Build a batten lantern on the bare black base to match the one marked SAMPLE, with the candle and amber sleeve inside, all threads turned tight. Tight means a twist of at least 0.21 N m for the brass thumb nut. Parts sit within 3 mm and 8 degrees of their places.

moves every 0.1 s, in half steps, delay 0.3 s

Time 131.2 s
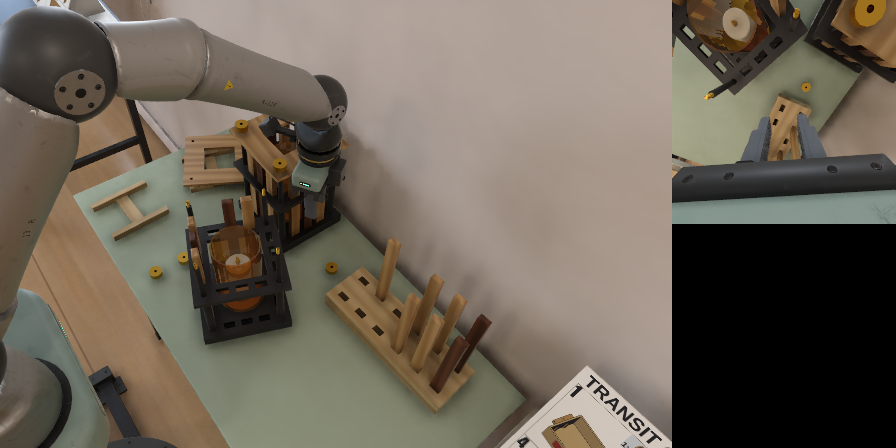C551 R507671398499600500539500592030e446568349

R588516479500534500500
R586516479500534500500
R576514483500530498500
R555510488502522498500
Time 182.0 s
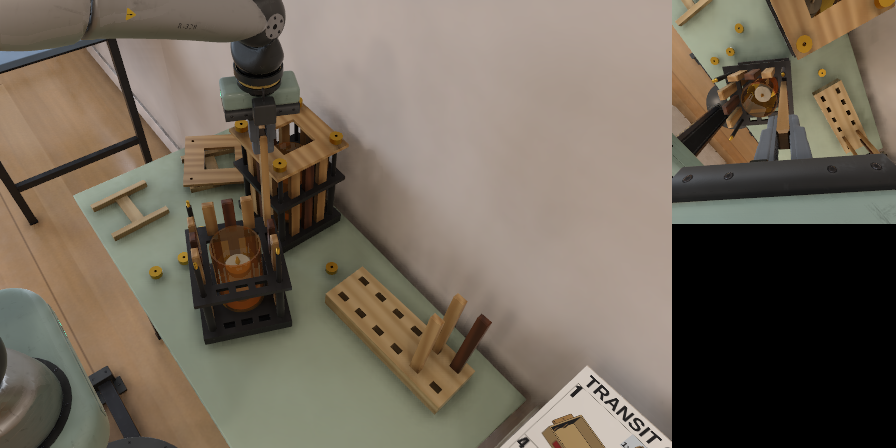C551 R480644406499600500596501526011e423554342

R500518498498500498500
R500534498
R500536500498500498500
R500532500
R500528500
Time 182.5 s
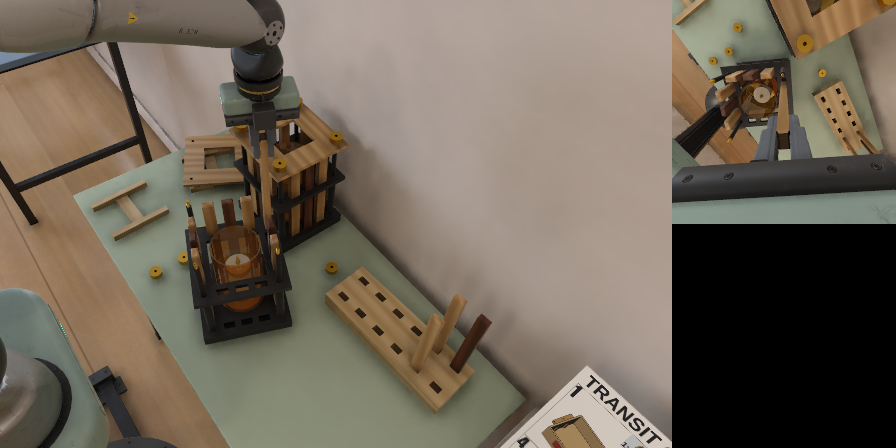C551 R479646405500600499596500526011e424555343

R500528500
R500544500
R500572500
R500606498e528524526
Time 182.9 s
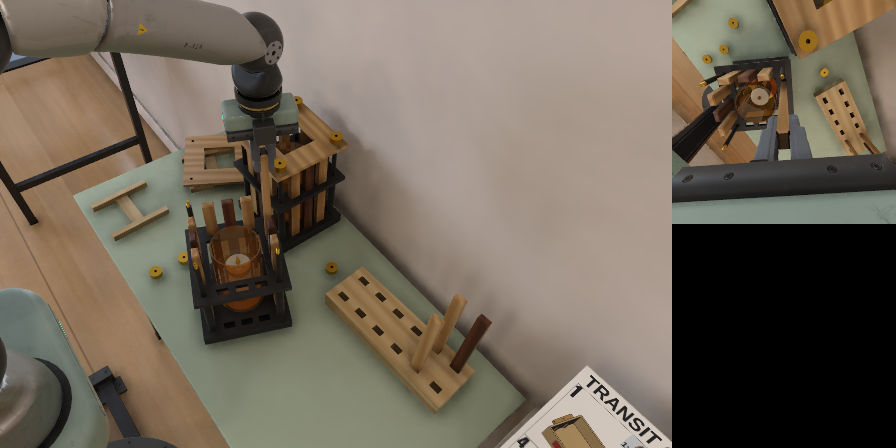C551 R480653406501600498596500526011e425556345

R503502504500500500500
R502502502
hold
hold
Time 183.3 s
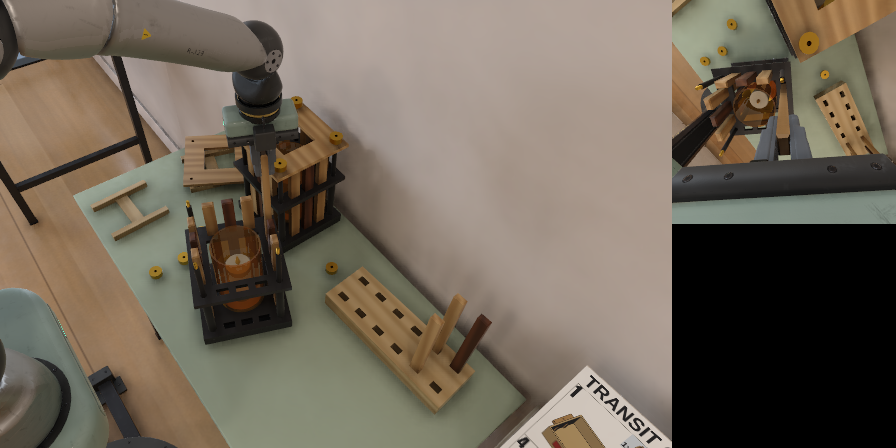C551 R479655406501600499596500526011e425556346

hold
R502500498
R501496496500500500500
R501496494
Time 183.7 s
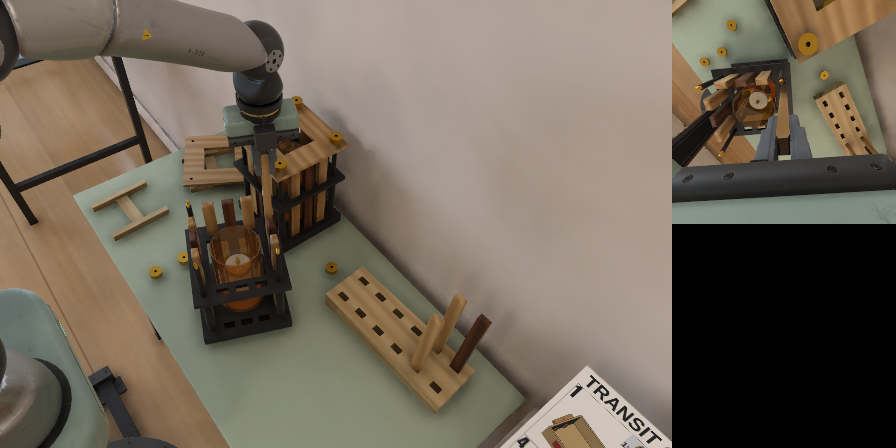C551 R480655406501600499596499526011e425556346

R499496496502500502500
hold
R500498498
hold
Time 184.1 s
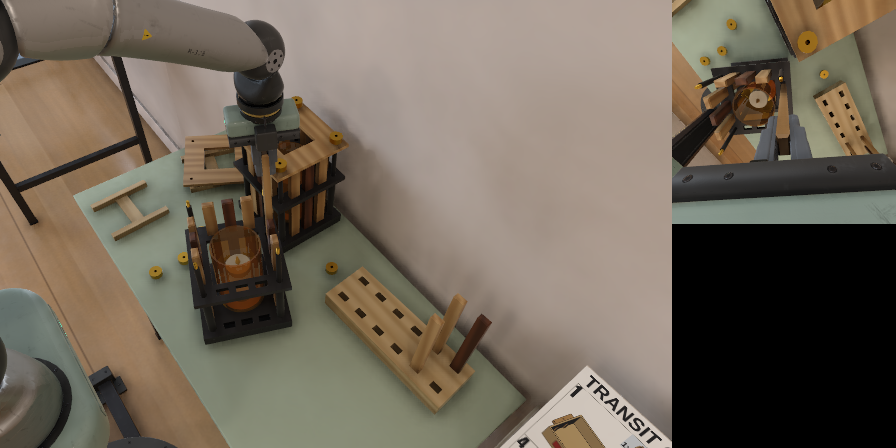C551 R480655405501600499596500526011e425556345

hold
hold
R500504500
R500510500
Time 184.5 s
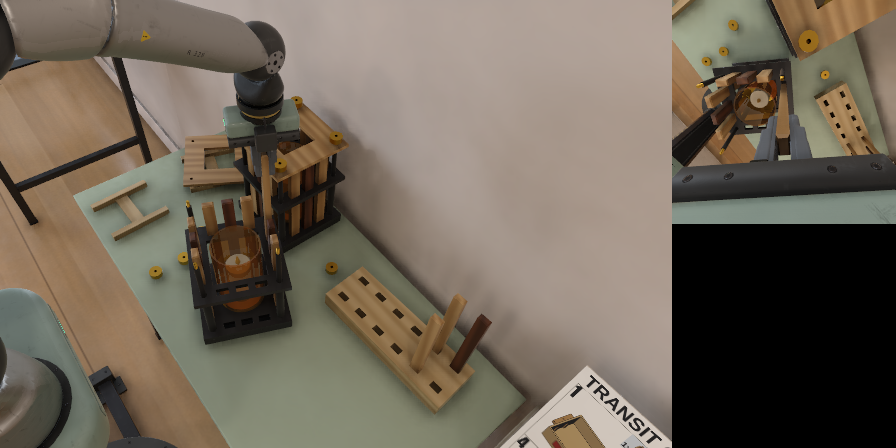C551 R480654405500600500596500526011e425556345

R500512500
R500500500
hold
hold
hold
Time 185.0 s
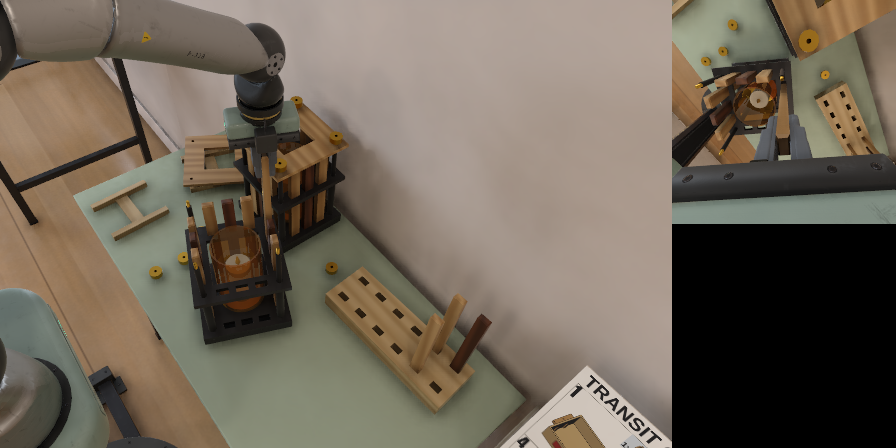C551 R480655405500600500596500526011e425556345

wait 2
R500496500
R500494502
R500494502502500502500
hold
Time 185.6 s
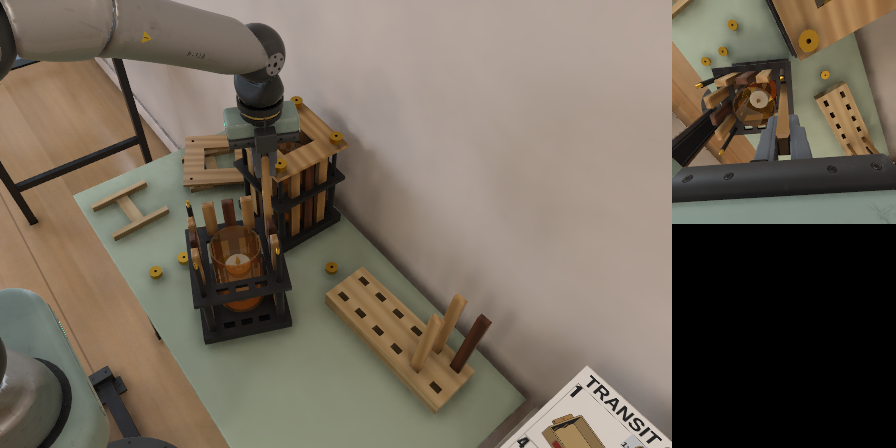C551 R480655405500600500596500526011e425556345

R500498500502500502500
hold
hold
R500502500
